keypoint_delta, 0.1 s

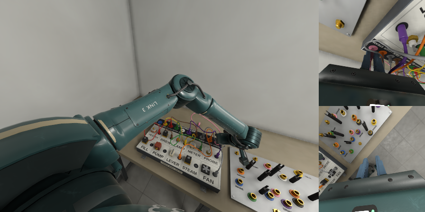R 381 352 9, 23 97 12, 44 1 -90, 22. L 323 473 364, 4 82 57, -100 0 8, 11. Base. Head 40 34. Camera 539, 0 56 83, 100 0 0

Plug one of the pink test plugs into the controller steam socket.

R501501501500499500500499500 L500510500510502495490502497 B500500500
